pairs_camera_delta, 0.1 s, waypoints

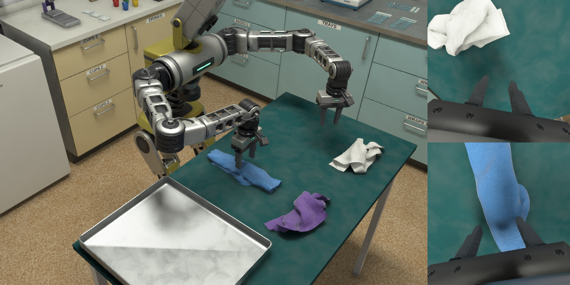R 111 61 1481, -1 79 62, -65 46 -60, 66. L 419 -77 1534, -1 79 61, -100 4 -7, 40. Base. Camera 1003, 1 -79 -62

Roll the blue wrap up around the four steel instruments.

R: position x=+0 y=+4 z=+3 rotation rx=+0.4 ry=-0.7 rz=-0.3 | L: position x=-1 y=+0 z=+0 rotation rx=+0.1 ry=+0.3 rz=+0.2 | base forward=+0 left=+0 turn_left=+0.0
